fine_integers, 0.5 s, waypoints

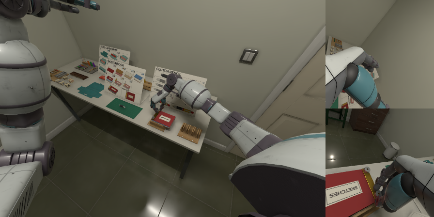R 706 -244 79, 0 0 -100, 15 99 0, 9, tips 18 42 153, 35 73 155, 8 70 153. L 717 18 692, 47 -83 -30, -86 -51 4, 119, tips 21 14 152, 30 -130 154, 6 -130 154. Base. Head -22 46. Camera 103 -31 749, 64 -26 -72, -38 -93 0
70626,-24364,7878,2382,31317,-67,938,1791,4193,15348,3510,7320,15455,848,7021,15317,71669,1781,69153,18699,-10309,13322,11900,2139,1351,15194,2992,-12957,15361,577,-13007,15449,0,0,0,-3864,8031

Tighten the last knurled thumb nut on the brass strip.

70567,-24304,7889,-3185,31232,-57,2347,1961,3474,15318,3487,8207,15438,863,8128,15441,71623,1866,69195,18696,-10308,13323,11900,2134,1348,15195,2992,-12955,15362,577,-13005,15449,-16,21,-1,-3875,8033
